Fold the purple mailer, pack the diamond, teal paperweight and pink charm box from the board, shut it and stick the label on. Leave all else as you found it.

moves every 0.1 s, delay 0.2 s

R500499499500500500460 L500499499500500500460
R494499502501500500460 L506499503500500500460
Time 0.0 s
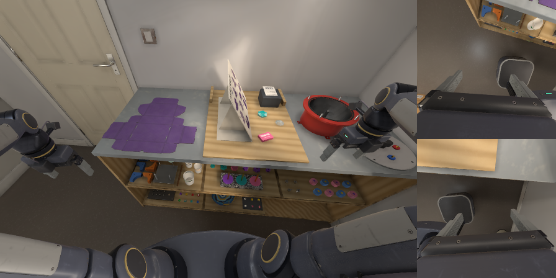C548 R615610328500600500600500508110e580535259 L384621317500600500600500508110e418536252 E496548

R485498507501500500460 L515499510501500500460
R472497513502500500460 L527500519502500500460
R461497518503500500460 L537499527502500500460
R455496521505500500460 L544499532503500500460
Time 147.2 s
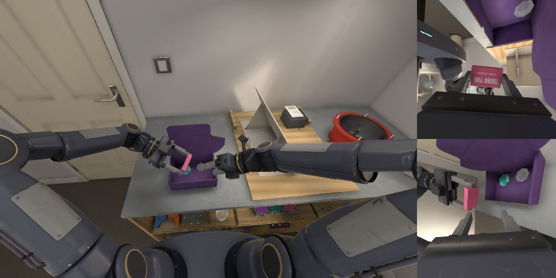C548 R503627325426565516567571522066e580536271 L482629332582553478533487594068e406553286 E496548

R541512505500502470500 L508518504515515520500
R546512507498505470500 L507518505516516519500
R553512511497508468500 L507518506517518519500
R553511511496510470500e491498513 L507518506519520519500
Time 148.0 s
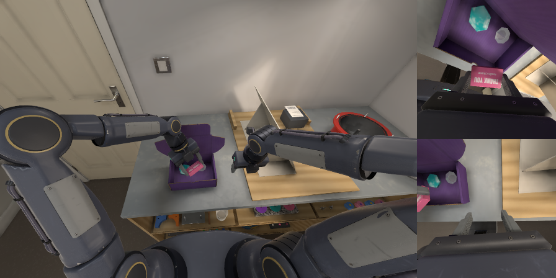C548 R537636331494598518599504511066e576534266 L488644337530595488580481556068e426547293 E496548

L508513508520523517500
R500500498 L507511507518520515500e528496502
L505509506514516512500e524498501
L503505504509511508500e516499500
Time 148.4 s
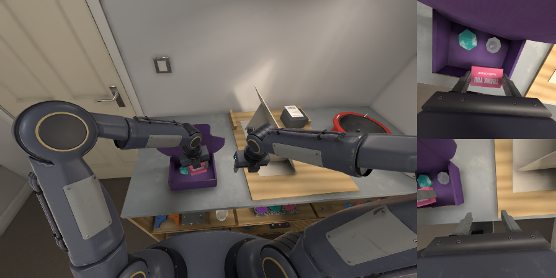C548 R538636332498598517600500510066e575534268 L491650341506599510597492523068e439544294 E496548

hold
hold
L499500499
hold
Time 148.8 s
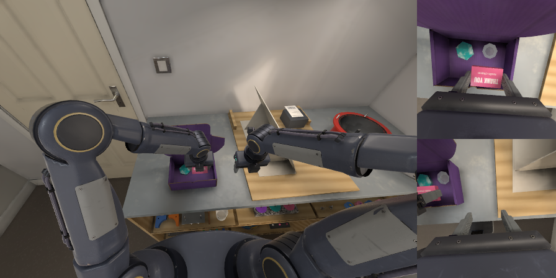C548 R538636331498598517599500510066e575534268 L492652343498598520600500509068e446544295 E496548

hold
R499499499 L499500499
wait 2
L500500498
hold
L500502499501500500500
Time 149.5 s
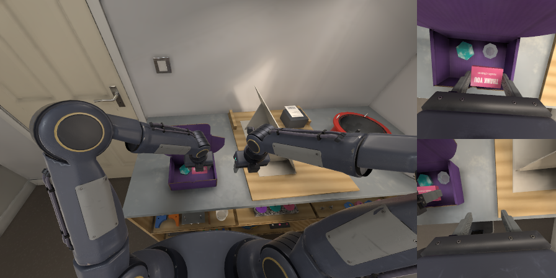C548 R538636331498598517599500510066e575534268 L492653343498598520600500510068e446544295 E496548

L500510499
L500520499
R499500499 L500530499
L500535499
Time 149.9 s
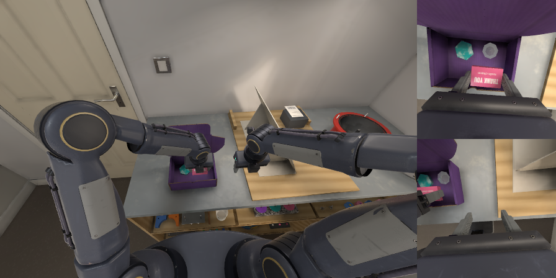C548 R538636332498598517599500510066e575534268 L492656342498598521600500510068e447544295 E496548

L499536499
L499532499
L500524499
L500516498
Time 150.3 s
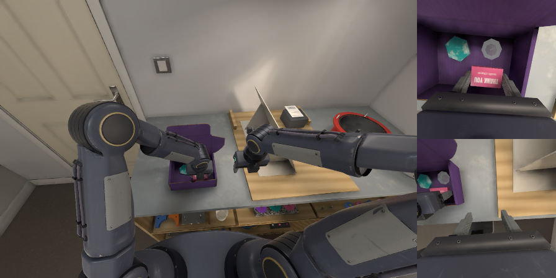C548 R538637331498599517599500510066e575534268 L492670343498598521600500510068e453549302 E496548

L500508499
L499502499
hold
R500499499
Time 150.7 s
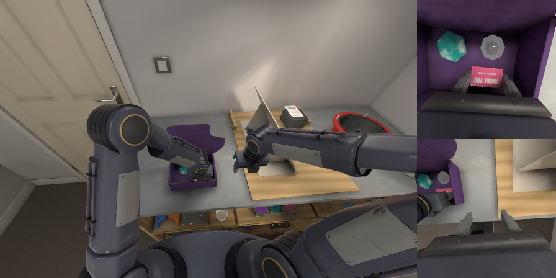C548 R538637331498598517599500510066e575534268 L492676342498598521600500510068e458553305 E496548

L499500499500499501512
hold
L499500499500500500500
hold
hold
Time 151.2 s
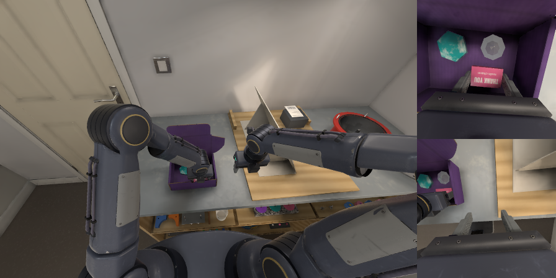C548 R538636331498598517599500510066e575534268 L492676342498598521599500511068e458553305 E496548

hold
hold
hold
hold
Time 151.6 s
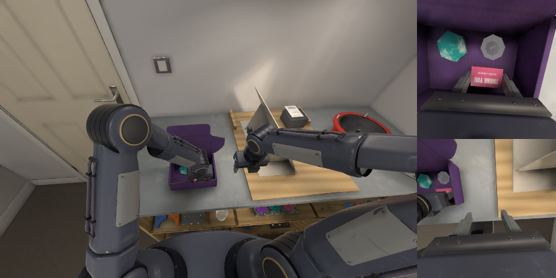C548 R538636331498599517599500510066e575534268 L492676342499598521599499510068e458553305 E496548

hold
L500498499
L500493500
L500485500
L500472500
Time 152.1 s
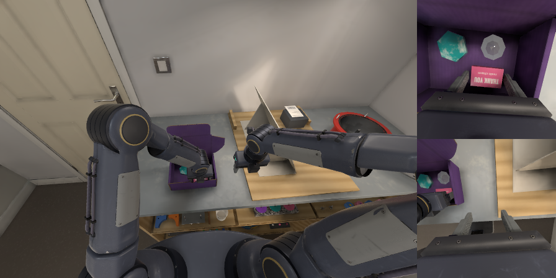C548 R538636331498599517599500510066e575534268 L492675342498598521599500510080e458553305 E496548

L500461499
L499453499
L499452499
L500462499e482489485
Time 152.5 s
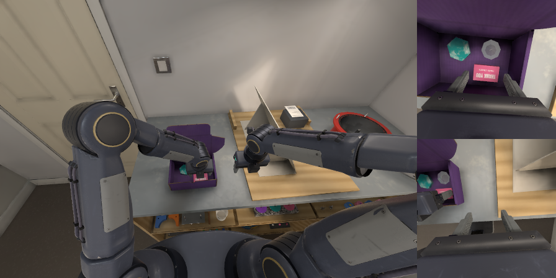C548 R538636331498599517599500510066e575534268 L492663342498598521599500510080e453548300 E496548

L500474499
L499482499
L500485499
L500490499
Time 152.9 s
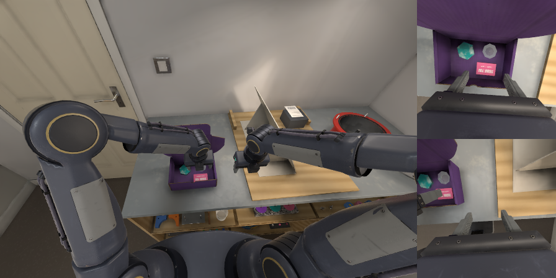C548 R538637331498599517599500510066e575534268 L492649342498598521599500510080e445543293 E496548

hold
hold
hold
B495501501
B483504502
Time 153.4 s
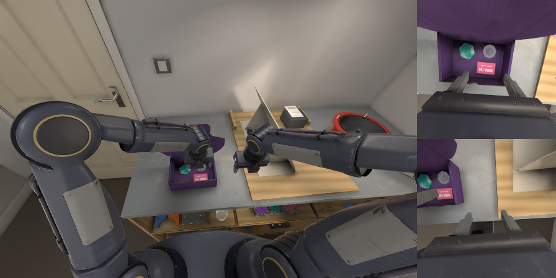C548 R538637331498599517599500510066e575534268 L492646342498598521599500510080e444542291 E496548

B466508503
B454510504
B448511505
B451510506
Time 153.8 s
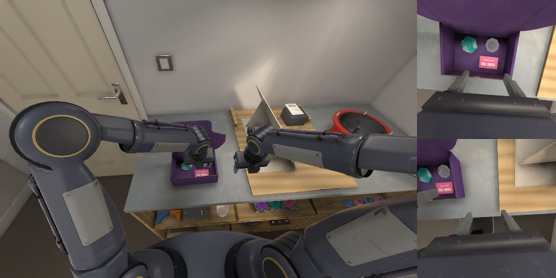C548 R538637330498599517599501510066e576534268 L492646341498598521599500510080e444542292 E496548

B462508504
B478505502
hold
hold
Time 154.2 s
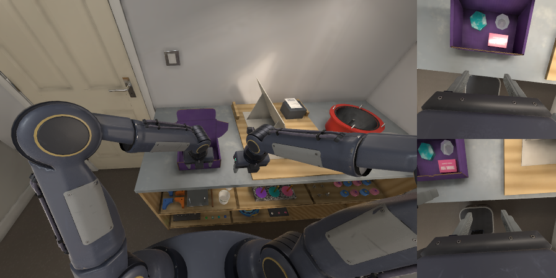C548 R538636332498598518599500510066e575534269 L492646343498598521599500510080e444542293 E496548

hold
L500499499
hold
hold
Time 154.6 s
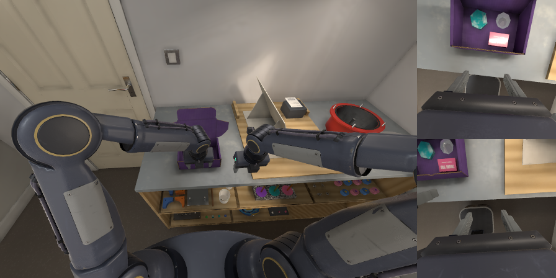C548 R538637331498599517599500510066e575534268 L492646342498598521599500510080e444542291 E496548

hold
hold
Le496502503
Le489506508
Le484510512
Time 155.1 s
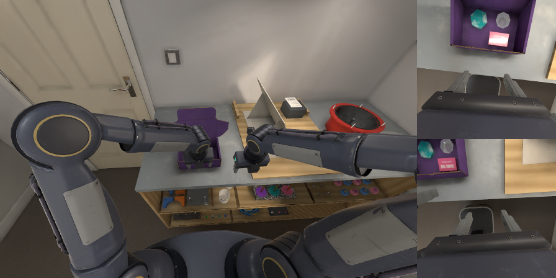C548 R538637331498599517599500510066e575534268 L492646342498598521599500510080e444542291 E496548

Le482512513
Le482513514
Le482514515
Le482516515
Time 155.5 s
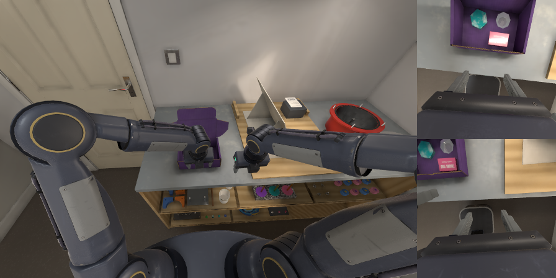C548 R538637331498599517599500510066e575534268 L492646342498598521599500510080e438545295 E496548

Le484516513
hold
hold
hold
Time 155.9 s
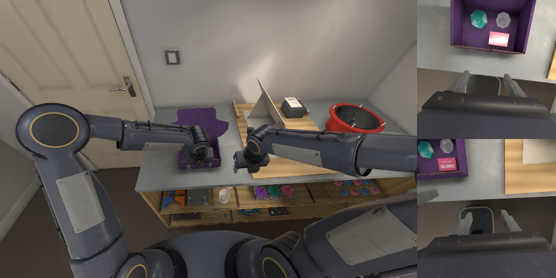C548 R538637331498599517599500510066e575534268 L492646342498598521599500510080e431551301 E496548

hold
hold
Re505502503
hold
Re508503504
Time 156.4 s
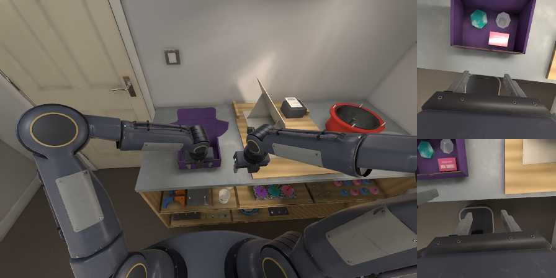C548 R538637331498598517599500510066e575534268 L492646342498598521599500510080e430552301 E496548

hold
Re508504504
hold
Re509504505
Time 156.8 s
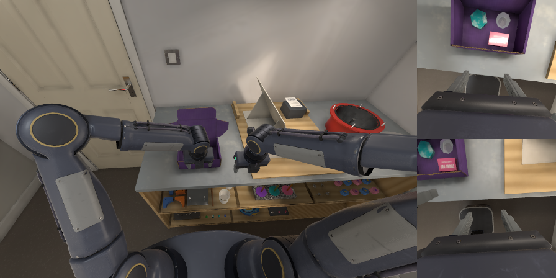C548 R538637331498599517599500510066e578535269 L492646342498598521599500510080e430552301 E496548

Re510504505
Re511505506
Re510505505
Re511506505
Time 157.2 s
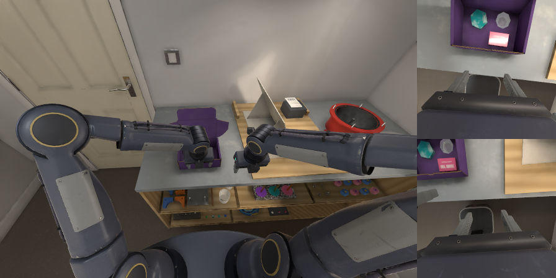C548 R538637331498599517600500510066e582537270 L492646342498598521599500510080e430552301 E496548

Re512507506
Re513508507
Re512508507
hold
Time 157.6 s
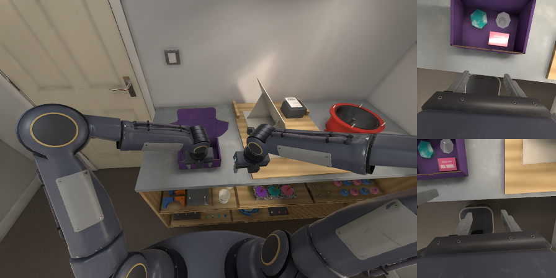C548 R538637331498598517599501510066e586539272 L492646342498598521599500510080e430552301 E496548

hold
hold
R498495508500494500470 L490493503500506500460
R496490519500487500500 L480485508500514500460
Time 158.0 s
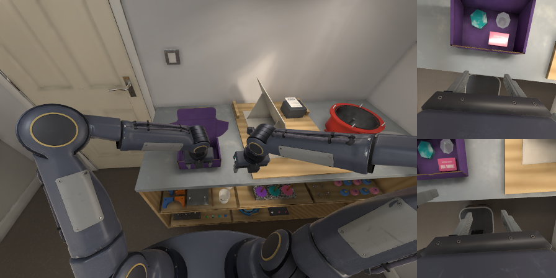C548 R538637331498598517599500510066e589541274 L492646342498598521599500510080e430552301 E496548

R493484532501479501500 L467476513500522500460e464499481
R491481540501473501500 L461472515500527499500e460501477
R491480545501470501500 L455469517500530500500e460502475
R491480546501469500500 L455468519501531500470
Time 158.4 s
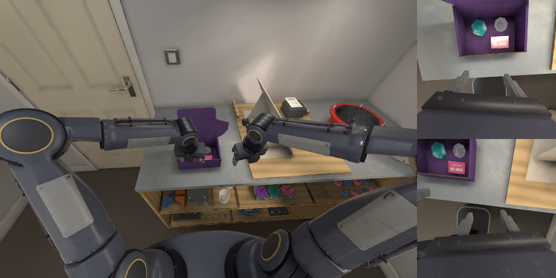C548 R536632341493598517595501531055e591544279 L483639346503598521599500488074e422551297 E496548

R491482546502469500500e506530543 L458470523501533500500
R490484547502468501500e501533545 L460473528500535500500
R491488547501469501500e495533545 L466480534500535500500
R491491546501469501500e488532544 L473486539500535500500
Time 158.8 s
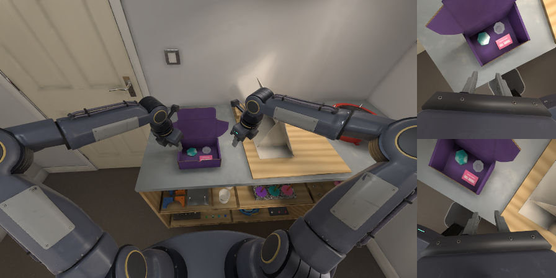C548 R533624360486598513572501569036e596555296 L465626355513598518584499446040e408553288 E496548

R492494546502469501500e482531543 L480491544501535500500
R492496546502468501500e475531542 L484495549501536500500
R492498544502470500500e468529538 L488498549501534500500
R493499541502472500500 L489500546501531501500
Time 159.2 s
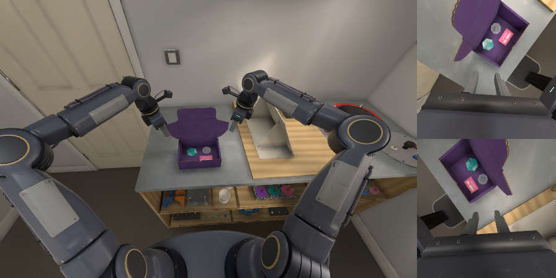C548 R529621380479598506535502594036e592568313 L454621372520597510548499412036e403564296 E496548

R494499533502477501500 L491500538501526501500
R496498524501483501500 L494500528501520501500
R499499513501491500500 L497499515501512500500
R500499504 L500499505
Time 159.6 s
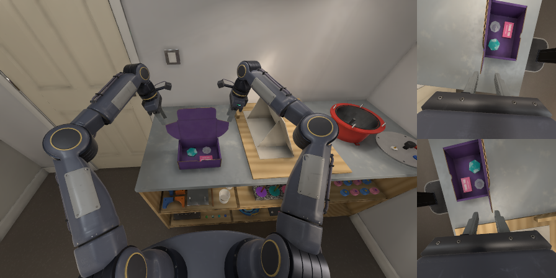C548 R526621395477597499499501600036e578579327 L450621390523597501509499400036e413577313 E496548

hold
hold
hold
L500499499
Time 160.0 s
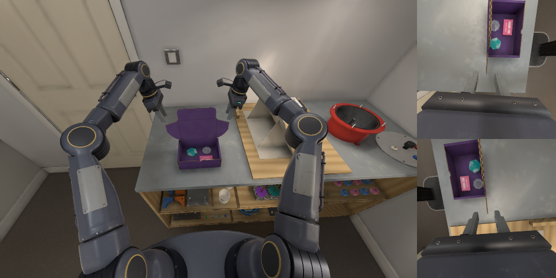C548 R526621397478597498494500600036e573580329 L449621393523597500502499400036e419580318 E496548

hold
R501499499 L501498498
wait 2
L500499499
hold
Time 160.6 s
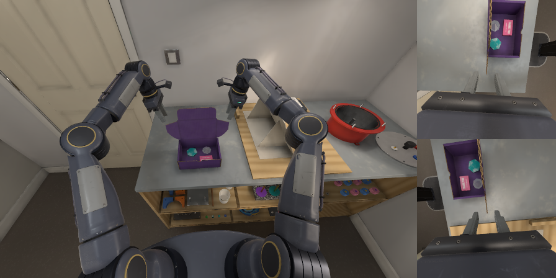C548 R526621398478597498494500600036e573580329 L449621393523597500502499400036e419580317 E496548

R499503498 L501503498500499500500
R497512497501501500500 L504512496501498500500
R496520496 L505520496501497500500
R495524497500501500500 L506524496501497500500
R494525498500501500500 L506525497
R495522499 L505522498500499500500
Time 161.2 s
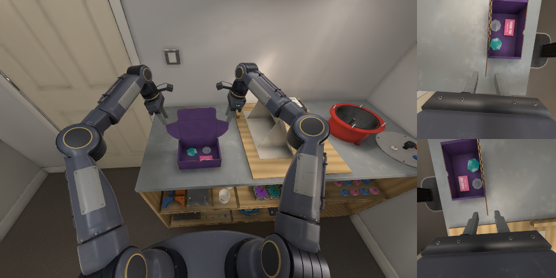C548 R525625397478597499495500600036e575581329 L450624392523597501504500400036e416580316 E496548

R497515498 L504516499e499510504
R499507498 Le500508503
hold
hold
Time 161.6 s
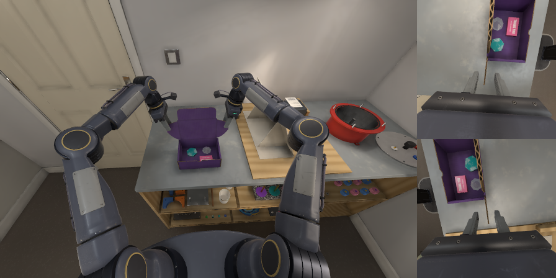C548 R523635397478598499496500600036e577584330 L453635392523597502506500400036e413583316 E496548

R500498499 L500499499
hold
R500499499500500500464 L500500499500500500464
hold
hold
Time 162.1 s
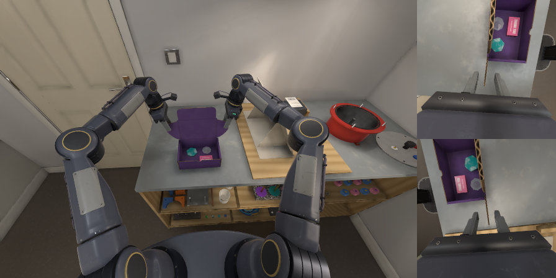C548 R523635397478598499496500600036e577585330 L453635392523597502506500400036e413584317 E496548

hold
hold
hold
hold
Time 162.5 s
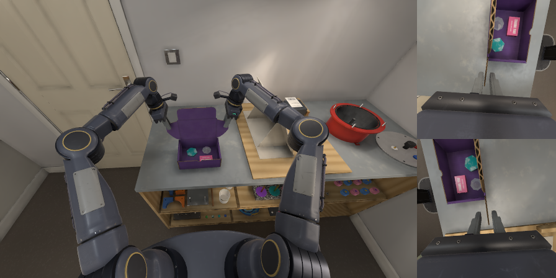C548 R523635397478598499496500600016e577585330 L453635392523597502506500400007e413584317 E496548

hold
R500499499501501500500 L500499498500499500500
R500500496501507500500 L501499496500493500500
R500500493500514500500e510499496 L501500493500485500500
R499500491500522500500 L502500490500478500500
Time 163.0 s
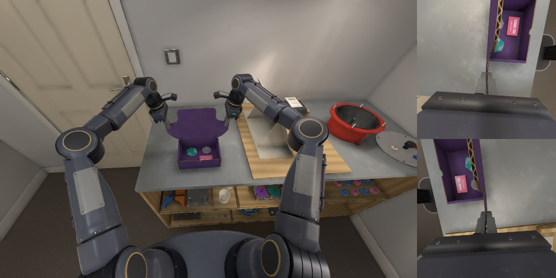C548 R523635397478598499496500600002e577584330 L453635392523597502507500400002e413584317 E496548

R498500490500526501500 L503500489500473500500
R496500489500529500500 L505500489500470500500
R495500488500532500500 L506500489499468500500e496486489
R494500488500533500500 L508500489499466500500e500486491
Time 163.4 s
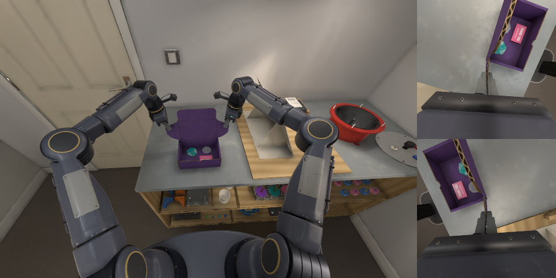C548 R523635394478597506523499597002e582582327 L454635389521597508534501406002e409579312 E496548

R492500489500534500500 L509500489499465500500e504484492
R491500490500533500500 L510500490499466500500e508483494
R491500491500533500500 L511500492499467500500e512484497
R490500492500533501500 L512500493500466500500e515484498
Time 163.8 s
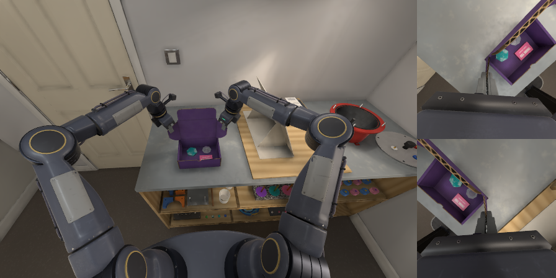C548 R520635390483597515564499577002e583575323 L456635385516597517573500432002e408572307 E496548

R489501492502533501500 L512500493501466500500e516485498
R489501492503531501500 L512501493503468500500e516486498
R490502493504529501500 L511502493504470499500
R491503492506526502500 L510503493506473499500
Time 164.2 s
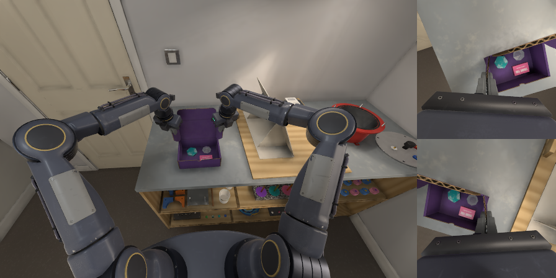C548 R516635386491597522592500540002e579568321 L461635382506597523596500473002e413565305 E496548

R493504490509522503500 L509504491508477499500
R495506488512517503500e497487490 L507505489512483499500
R498508487515511503500 L504507487515489499500
R500510486517506502500 L502509487517494500500
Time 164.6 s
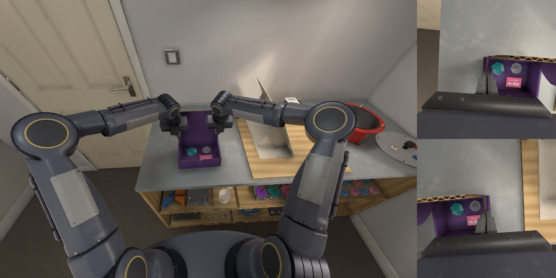C548 R513637383498594533600500504002e574562318 L465637380497594533599500511002e419558303 E496548

R502511486518503501500 L501510486518497501500
R502512486519501501500 L500512486519499501500e507491493
R502513487519500501500 L500513487518499502500
R502514489519500501500 L499514488518500502500
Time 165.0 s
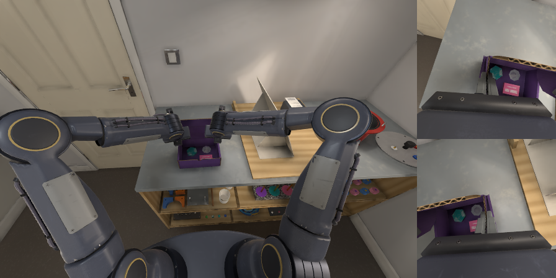C548 R512640378499584554600504495002e573555312 L467640375493584554598495520002e422551296 E496548

R503515490520500501500 L499515489519501502500
R503515491519499500500 L499515491518501502500
R503515493518499500500 L499514493517501502500
R502513495516500500500 L499513494516501502500
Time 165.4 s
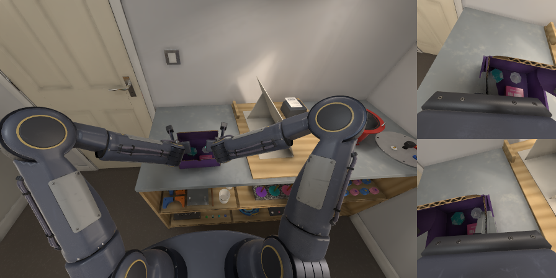C548 R512646374497566575600507498002e571555313 L467646370491566575598494517002e424552298 E496548

R502512495515500500500 L499512495515501502500
R502510497512499499500 L499509496512501502500
R502507498509499499500 L499507497509501502500
R501503499505500499500 L500503498
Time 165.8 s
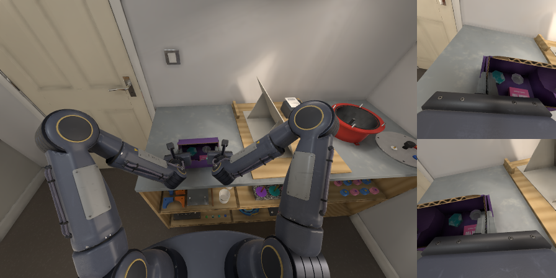C548 R513651371495549587600507502002e567565323 L467651368491549587599493514002e425562309 E496548

R501501499502501500500 L500501498502500500500
hold
hold
R501499500500500500510
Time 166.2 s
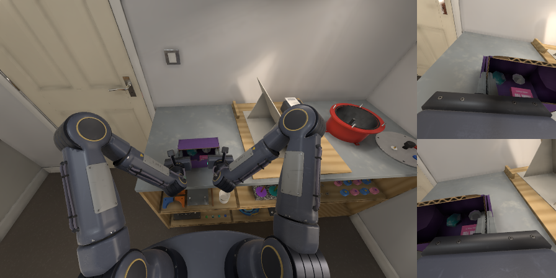C548 R513654371494539592600505504002e565570326 L466654367491539592599495512002e426567313 E496548

R500499499500500500509 L500499499
hold
R500498499
hold
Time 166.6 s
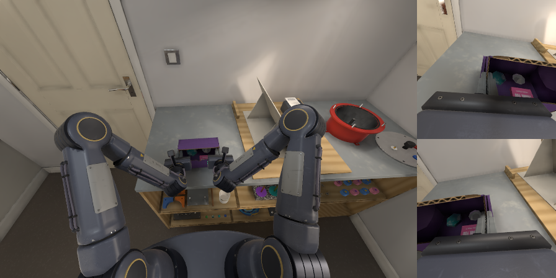C548 R513654371494539592600505504002e565570326 L466654367491539592599495512002e426567314 E496548

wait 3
R500499498
R500495489
R502490479
R507481474495499497500
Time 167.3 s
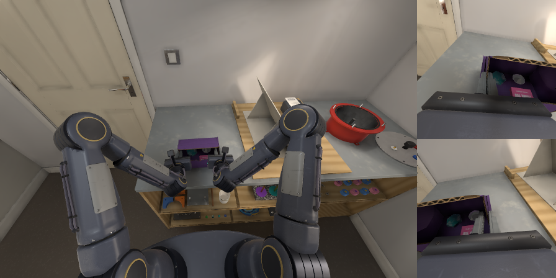C548 R513654371494539592600506504011e565570326 L466654367491539591599495512002e426567313 E496548

R514475476489497494500
R522469485483494490500e541448439
R527467493478491487500e541447422
R522470501478489487500e525457428
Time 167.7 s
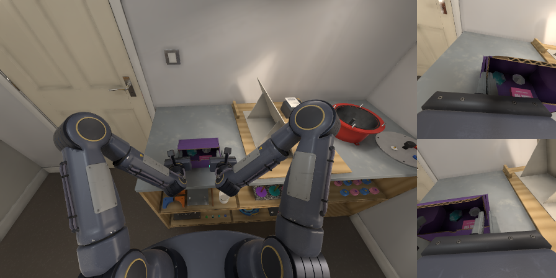C548 R515649363494543590600503505011e569560318 L466654367491539591599494512002e426567313 E496548

R511476506482488489500e507473450
R504482511485487489500
R497487518487483487500
R492492522487480486500
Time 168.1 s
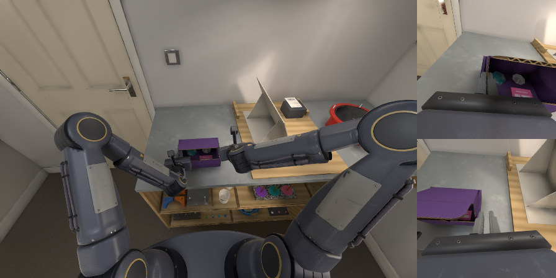C548 R525636362493569572597488520011e580543292 L466654367491539592599495512002e426567314 E496548

R487496527488478485500
R484498528489477485500
R482499530490475485500
R482499531490474485500
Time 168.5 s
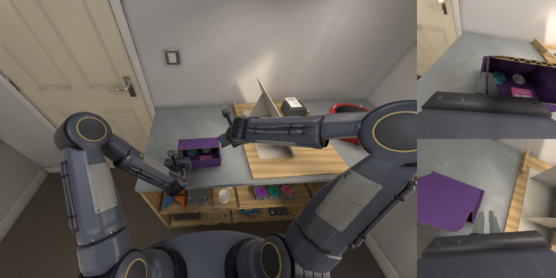C548 R522632371491582556585477547011e579545294 L466654367491540591599495512002e426567314 E496548

R482501531490474485500
R480503531491474484500
R477512529493474485500
R473522526495475487500
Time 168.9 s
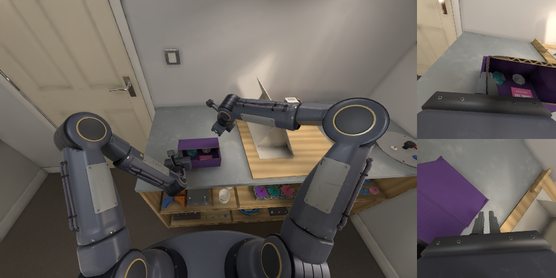C548 R515632384492591540557471577011e576555311 L466654367491539591599495512002e426567313 E496548

R472534520497477490500
R469541516498478492500
R470544514499479493500
R472543513500481494500
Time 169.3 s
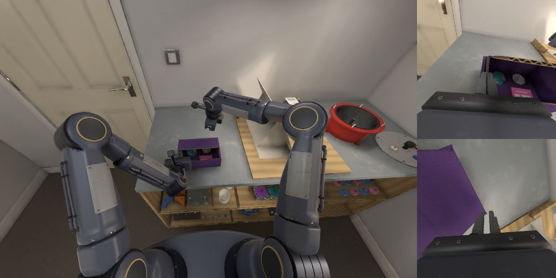C548 R504641394497596529522472593011e563569325 L467654367491539591599495512002e426567313 E496548

R481538511501487496500e480532515
R490532508501493499500
R497526507
R499520505
